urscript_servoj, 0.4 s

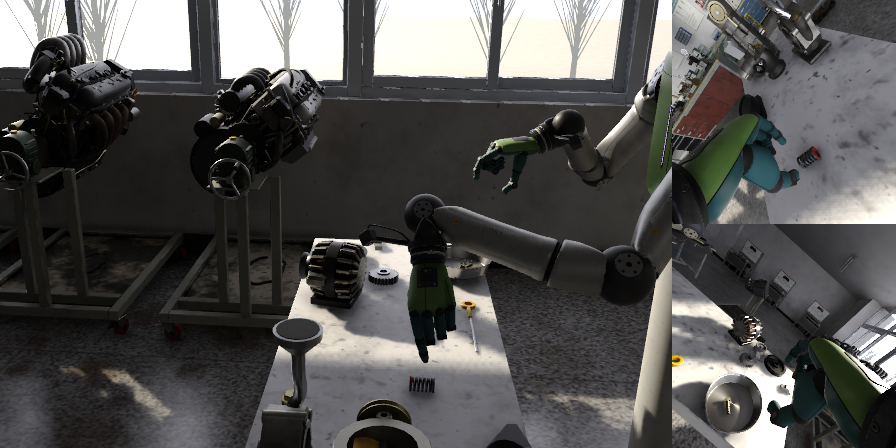R joints 22 37 -41 142 7 -76 42, 445 -83 216, 41 15 -90, 84 32 44, 43, tips 15 7 119, 15 87 120, 6 44 74, -10 40 66, -21 39 60. L joints 36 39 -25 80 12 -116 93, 530 482 86, -13 -4 -99, 9 -100 2, 27, tips 15 -17 125, 15 -76 125, 6 -43 74, -10 -40 66, -21 -39 60. Camera 441 1566 683, 21 -92 -33, -97 -22 1
servoj([0.3889, 0.6434, -0.7234, 2.4812, 0.1230, -1.3278, 0.7301]) # right
rq_move(141) # right
set_thumb([0.015, 0.007, 0.119]) # right
set_index([0.015, 0.087, 0.120]) # right
set_middle([0.006, 0.044, 0.074]) # right
set_ring([-0.010, 0.040, 0.066]) # right
set_little([-0.021, 0.039, 0.060]) # right
servoj([0.6356, 0.6885, -0.4410, 1.3969, 0.2008, -2.0241, 1.6287]) # left
rq_move(183) # left
set_thumb([0.015, -0.017, 0.125]) # left
set_index([0.015, -0.076, 0.125]) # left
set_middle([0.006, -0.043, 0.074]) # left
set_ring([-0.010, -0.040, 0.066]) # left
set_little([-0.021, -0.039, 0.060]) # left

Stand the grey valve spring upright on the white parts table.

servoj([0.3812, 0.6404, -0.7195, 2.4971, 0.1027, -1.3404, 0.7417]) # right
rq_move(142) # right
set_thumb([0.014, 0.008, 0.119]) # right
set_index([0.015, 0.086, 0.120]) # right
servoj([0.6799, 0.6488, -0.4802, 1.2841, 0.1784, -2.0156, 1.6198]) # left
set_middle([0.006, -0.043, 0.075]) # left
set_ring([-0.010, -0.041, 0.066]) # left
